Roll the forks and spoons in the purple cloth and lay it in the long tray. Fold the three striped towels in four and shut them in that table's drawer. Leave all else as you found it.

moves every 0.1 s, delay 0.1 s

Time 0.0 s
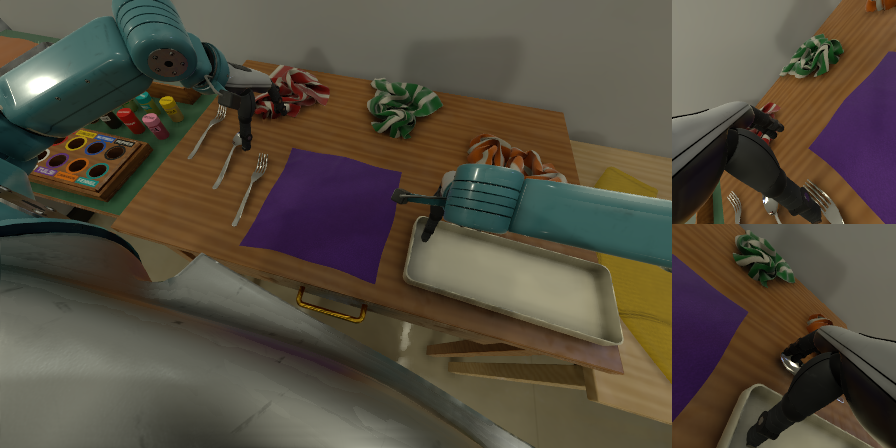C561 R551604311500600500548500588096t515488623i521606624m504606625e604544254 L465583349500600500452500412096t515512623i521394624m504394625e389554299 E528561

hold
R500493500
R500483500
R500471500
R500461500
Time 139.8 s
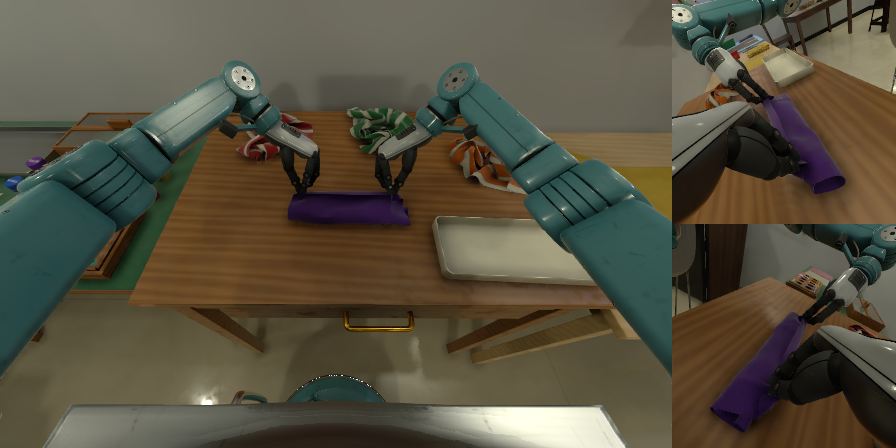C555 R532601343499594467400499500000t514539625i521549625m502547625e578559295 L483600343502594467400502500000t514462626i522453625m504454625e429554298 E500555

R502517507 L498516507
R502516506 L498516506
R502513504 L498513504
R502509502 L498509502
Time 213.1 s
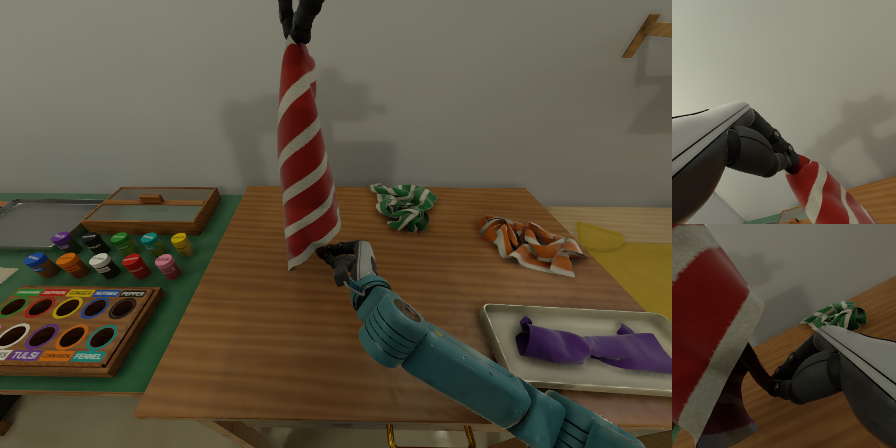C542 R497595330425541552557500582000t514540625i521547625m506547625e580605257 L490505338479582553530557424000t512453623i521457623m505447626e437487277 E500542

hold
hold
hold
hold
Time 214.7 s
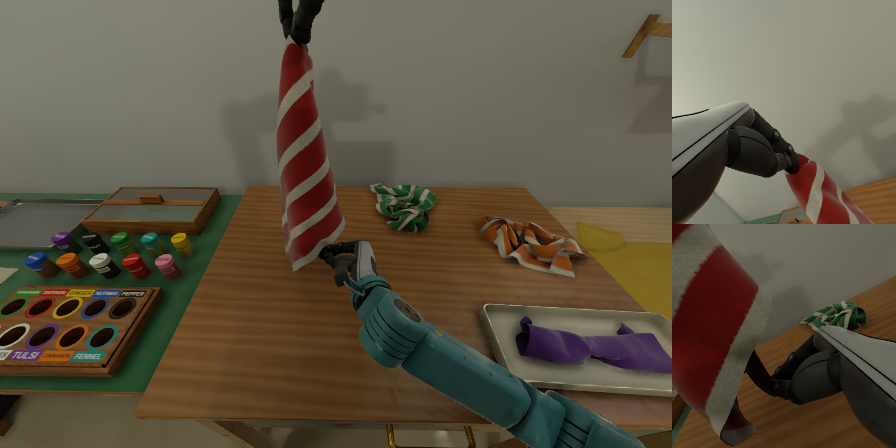C542 R497595330425541552557500582000t515540625i521548625m507547625e580605257 L490505338479582553530557424000t512453623i521457623m505447626e437487277 E500542

hold
hold
hold
hold
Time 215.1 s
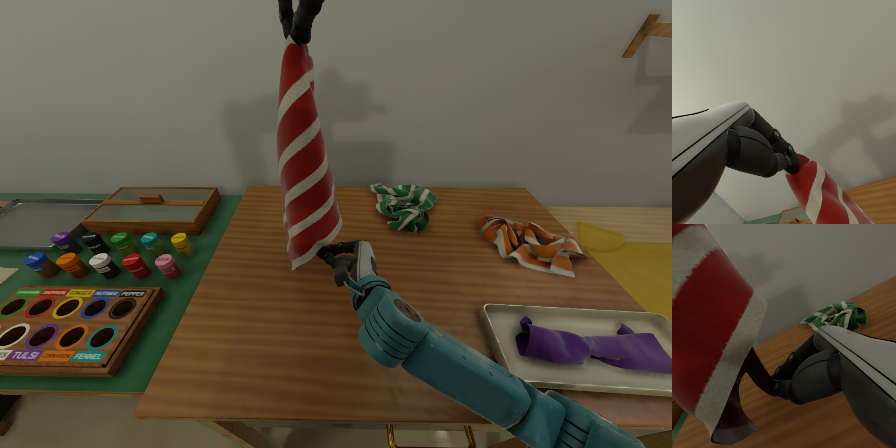C542 R497595330425541552557500582000t515540625i521548625m507547625e580605257 L490505338479582553530557424000t512453623i521457623m505447626e437487277 E500542

hold
hold
hold
hold
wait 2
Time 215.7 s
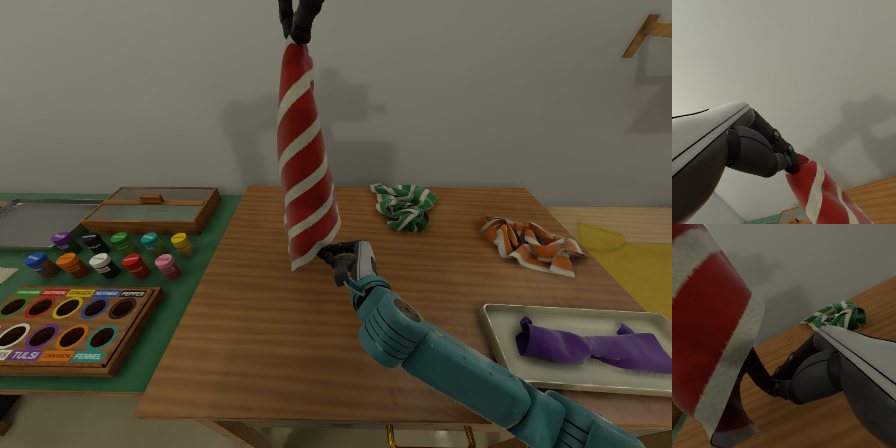C542 R497595330425541552557500582000t515540625i521548625m507547625e580605257 L490505338479582553530557424000t512453623i521457623m505447626e437487277 E500542

hold
hold
hold
hold
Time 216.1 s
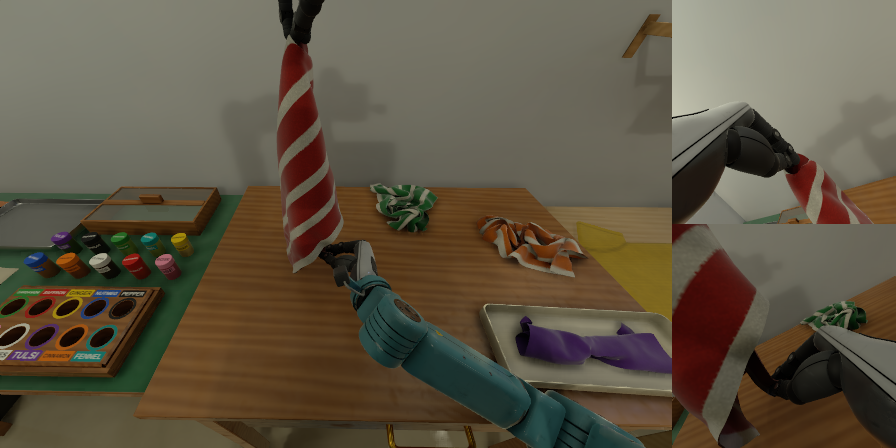C542 R497595330425541552557500582000t515540625i521548625m507547625e580605257 L490505338479582553530557424000t512453623i521457623m505447626e437487277 E500542

hold
hold
hold
R505498504499498499500 L499500500500502500500
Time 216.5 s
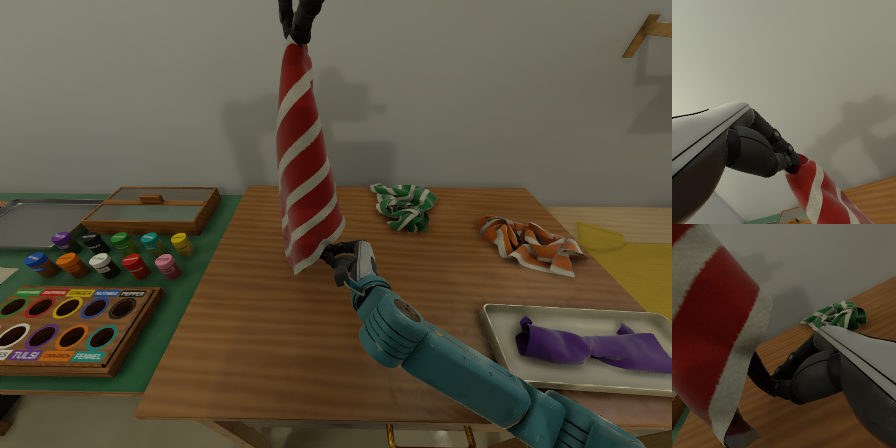C542 R497595330425541552557500582000t515540625i521548625m507547625e580605257 L490505338479582553530557424000t512453623i521457623m505447626e437487277 E500542

R510496509498496497500 L498500500499506500500
R516493514497494495500 L497501500499510500500
R520492517497493493500e526478519 L495502500499512500500
R522490518497492493500 L493502499498513499500
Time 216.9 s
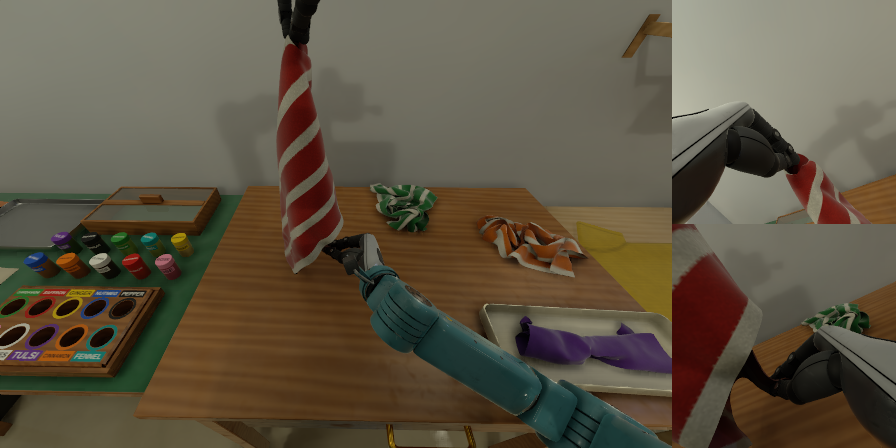C542 R501594333424545547553500585000t515540625i521548625m507547625e584601260 L490506338483582554523557421000t512453623i521457623m505447626e432488277 E500542

R522489517496492493500 L492503499498514499500
R522487516496492492500 L492504499498514500500
R522486514496492492500 L491505499498514500500e472508496
R522486511496491493500 L491505500499514499500
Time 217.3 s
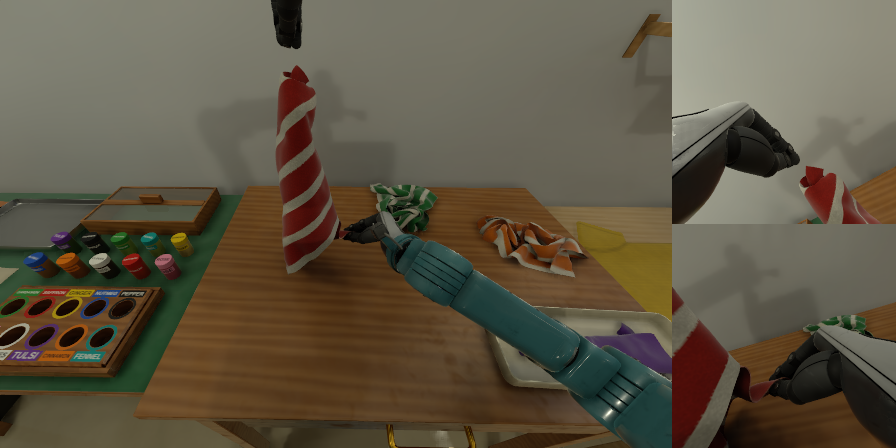C542 R510590340425555536543499590000t515540625i521548625m507547625e595590267 L487507338494584554507555417000t512452622i521457623m505447626e420492277 E500542

R521485508497491493500 L490505499499514499500
R521484505498492491500 L489506499498512500500t504497499i499500500m500505498
R521482503500493489500 L488506499497510501500i499498500
R522481502501493488500 L487508499497510501500m500505497
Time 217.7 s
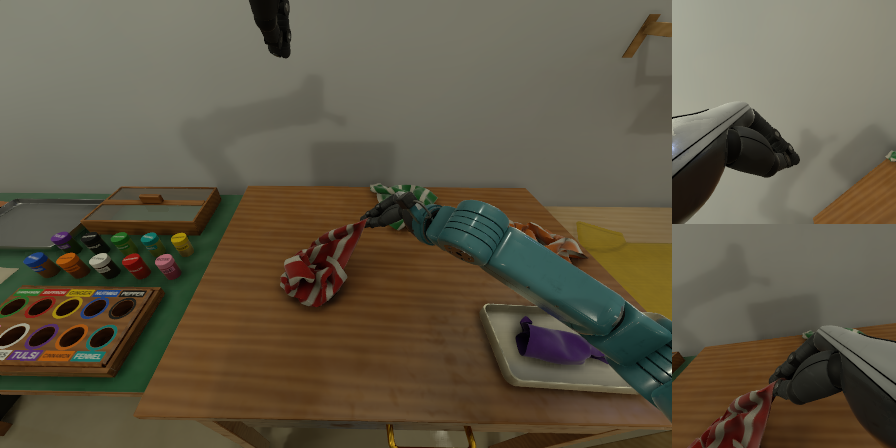C542 R519584343428565524531499595000t515540625i521548625m507547625e604579271 L484509337505585553491553416000t512453623i521456623m505447627e408497275 E500542

R522479502501493488500 L486509498496510501500t505487495i499505497m500508495
R522478503501493488500e515471503 L484510498497509500500t505488495i500505498m500507496
R522477502501492488500 L483512498497509500500t504494497i501502499m500505497
R521476501502492489500 L482512498497509501500t503502500i502497502m500502499
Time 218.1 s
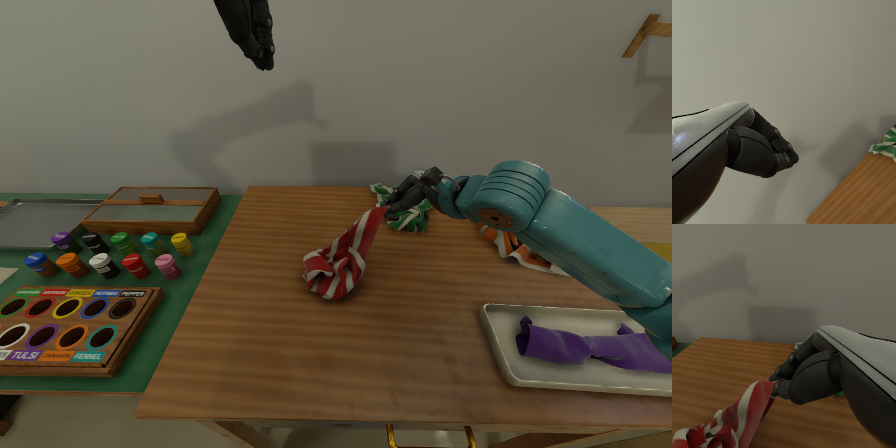C542 R529576344438576519521493598000t515540625i521548625m507547625e610568273 L478513336511587548479549415000t511452622i521454623m504447626e399503273 E500542

R519475501502493489500 L483513498496509501500
R517475501501493488500 L484512499496509501500t502502500i501497501m500502499
R515476501501493488500 L485513500497508501500i501497501
R512476500503493488500 L486512500497506501500
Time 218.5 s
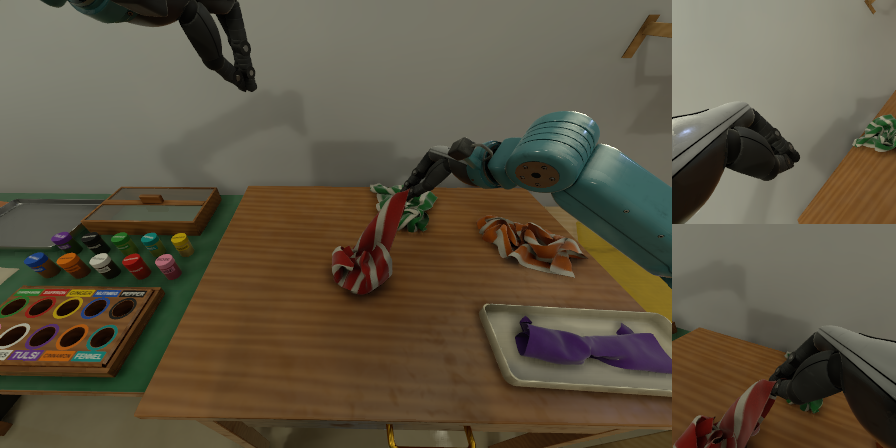C542 R537566344450585515508488599000t515540625i521548625m507547625e614558274 L471519336516590541467544417000t511454622i522454624m504446626e390510270 E500542

R510476499504493488500 L488512500496504501500t501501500
R508477497504493489500 L489512501495502502500
R506477496504493489500 L489513501495501502500i502496501
R506477494505493489500 L490512501496500502500
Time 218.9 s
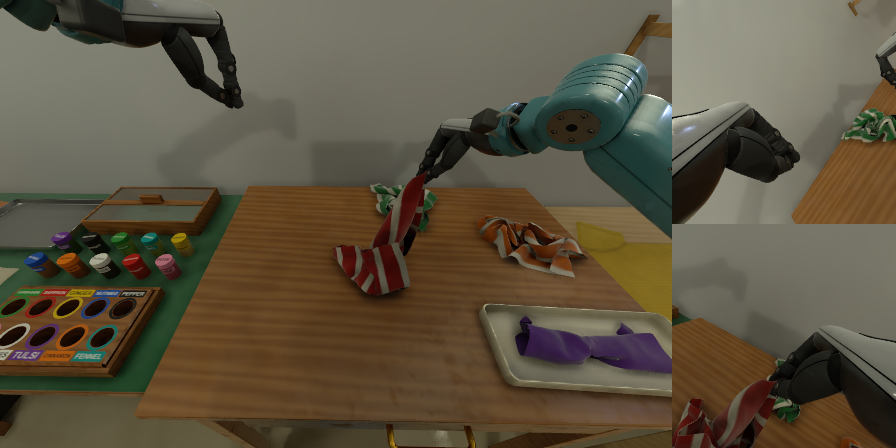C542 R542556344464592515496483598000t514540625i521548625m507547625e614551275 L466524335517592536460539417000t511455622i522454624m503447626e386514268 E500542

R505476492505493489500 L491512502496500502500
R505476490505493489500 L492513502495500502500e498501498
R504476490505493489500 L492513502495500502500
R503476489505493489500 L492512502496500502500
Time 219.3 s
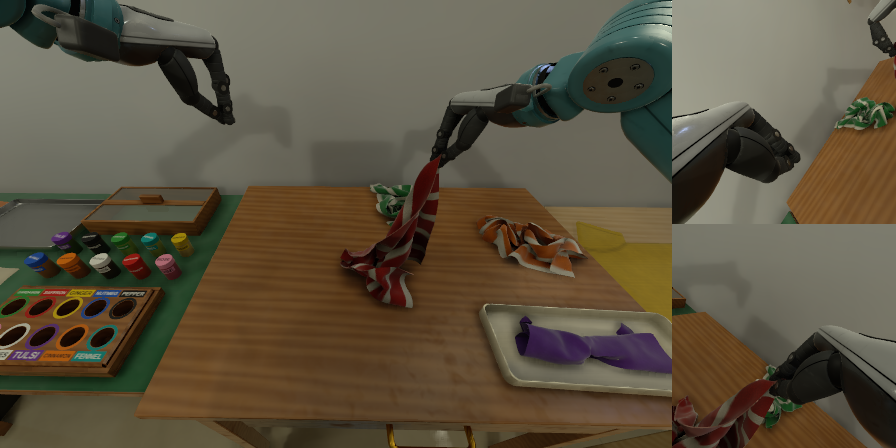C542 R545546341477596518483477596000t514540625i521548625m507547625e614545277 L462530336514595529459533415000t511455622i523455624m503447626e384516267 E500542

R501476488505493489500 L493513503496500502500i502494502
R500481490504494492500 L495510502497500502500t500501500
R500488493502496495500 L497506501498500501500
R500494497501498497500 L499503501
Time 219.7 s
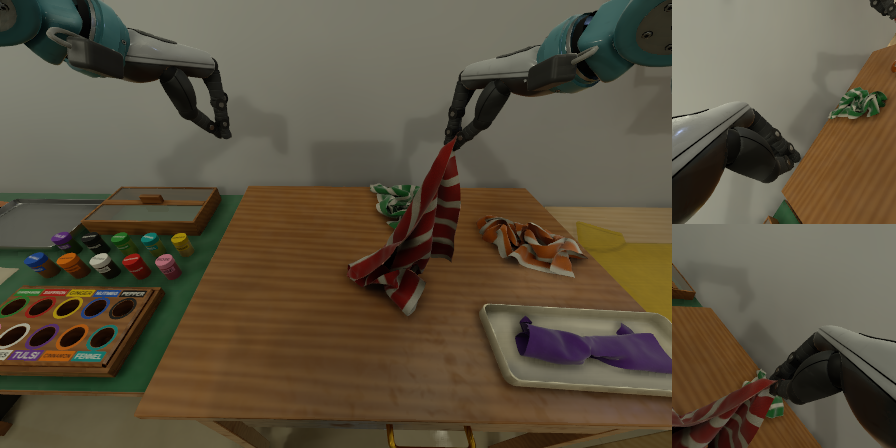C542 R547537336489597524470474592000t514540625i521548625m507547625e613539277 L459535337512596524458527413000t511455622i523454624m503447626e384517267 E500542

R500498499
Li501497501
hold
hold
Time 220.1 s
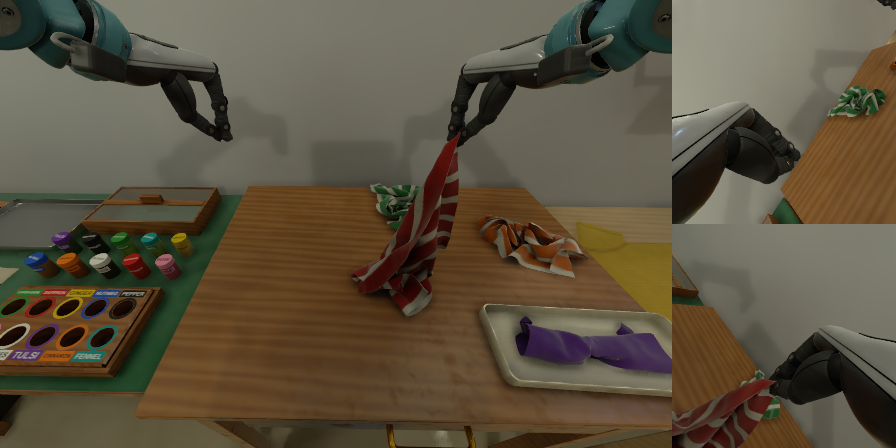C542 R547535336492597524468474591000t514540625i521548625m507547625e613537277 L458535337511597523458526413000t511455622i524452625m503447626e384517267 E500542

hold
hold
Li500499500
hold
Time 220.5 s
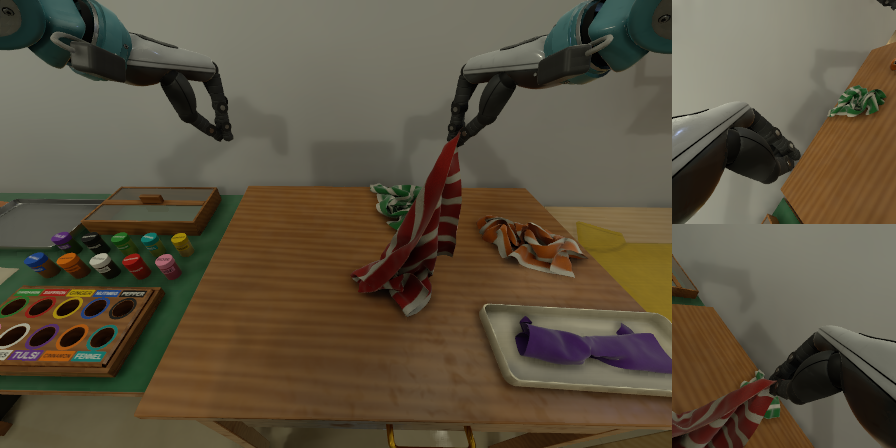C542 R547535336492597524468474591000t514540625i521548625m507547625e613537278 L458535337511597523458526413000t512456622i524451625m503447626e384517267 E500542

Lm500502499
hold
Lt500499500
hold
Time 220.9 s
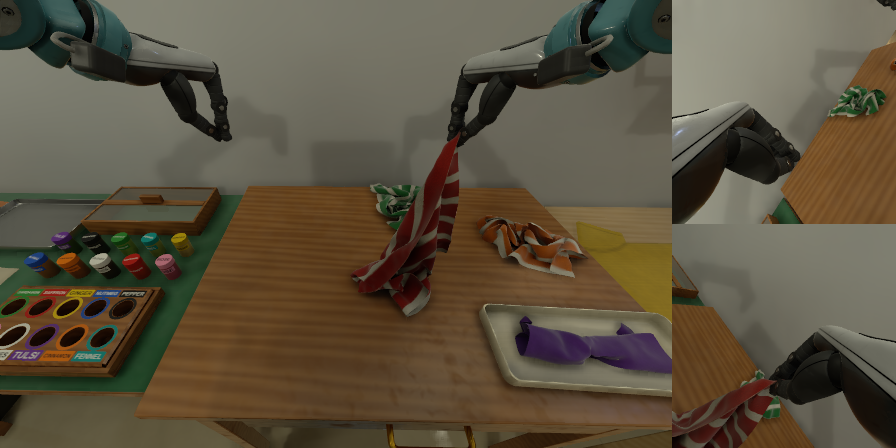C542 R547536336492597524468474591000t514540625i521548625m507547625e613537278 L458535337511597523458526413000t511456622i523453624m503448626e384517267 E500542

hold
hold
hold
hold
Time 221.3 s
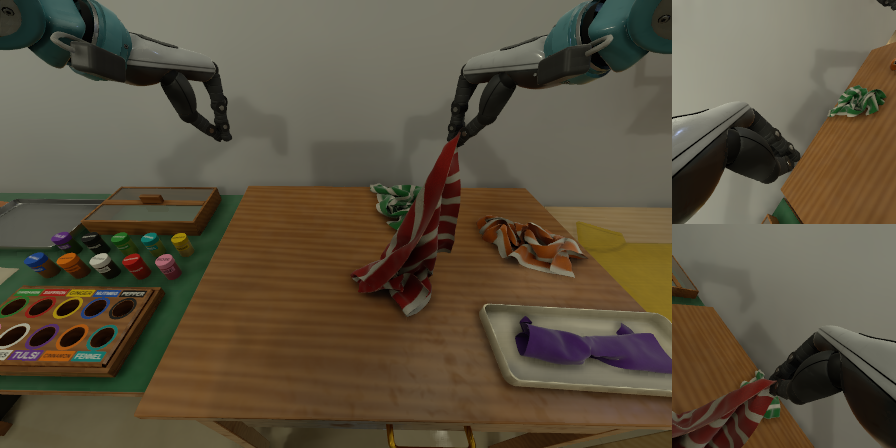C542 R547536336492597524468474591000t514540625i521548625m507547625e613537278 L458535337511597523458526413000t511456622i523453624m503448626e384517267 E500542

hold
hold
hold
hold
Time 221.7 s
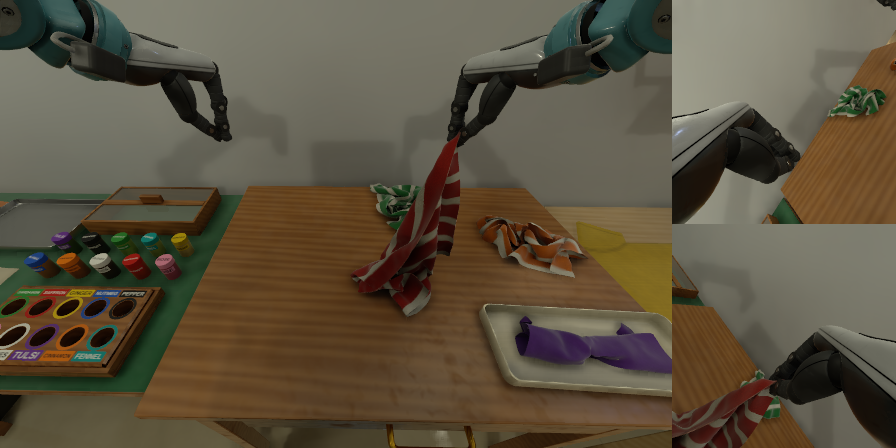C542 R547536336492597524468474591000t514540625i521548625m507547625e613537278 L458535337511597523458526413000t511456622i523453624m503448626e384517267 E500542

hold
Li500497501
hold
hold
